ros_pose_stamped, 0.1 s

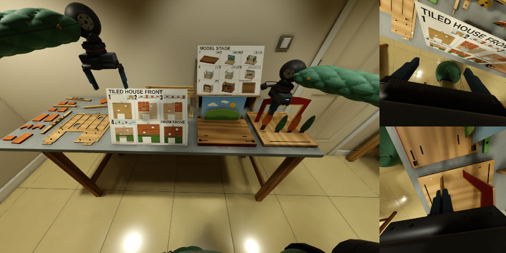R 660 -488 137, 1 0 -100, 99 -12 1, 3. L 687 274 299, 0 0 -100, 0 -100 0, 110. Base. Camera 144 -9 517, 75 -7 -65, -9 -100 0
right_pose: {position: {x: 0.6597, y: -0.4883, z: 0.1371}, orientation: {x: 0.748, y: 0.664, z: 0.004, w: 0.003}}
right_gripper: {position: 0.0032}
left_pose: {position: {x: 0.6869, y: 0.2743, z: 0.2986}, orientation: {x: -1.000, y: -0.001, z: 0.001, w: 0.001}}
left_gripper: {position: 0.1100}
base: {forward: 0.0000, left: 0.0000, turn_left: 0.000}

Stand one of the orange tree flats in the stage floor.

right_pose: {position: {x: 0.6778, y: -0.4616, z: 0.1391}, orientation: {x: 0.747, y: 0.664, z: 0.016, w: 0.021}}
right_gripper: {position: 0.0000}
left_pose: {position: {x: 0.6869, y: 0.2743, z: 0.2987}, orientation: {x: -1.000, y: -0.001, z: 0.001, w: 0.001}}
